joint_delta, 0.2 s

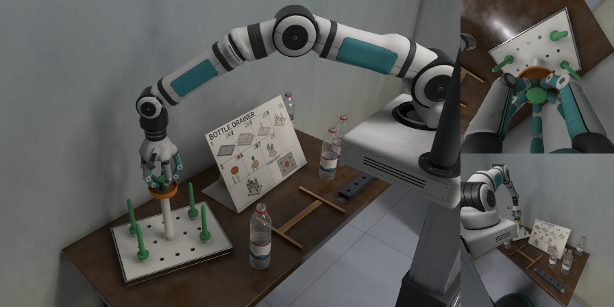R joints -40 65 58 1 57 52, 596 449 254, -1 0 -100, 97 -22 -1, 30, tips 0 -23 146, 21 -7 146, 13 18 146, -14 19 146, -22 -7 146. Torso joints 964. Base. Camera -256 1028 997, 59 -60 -54, -72 -69 -2

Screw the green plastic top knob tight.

R499500500494500764485t500511495i486506492m489487492r508488493l514504493 B500500500
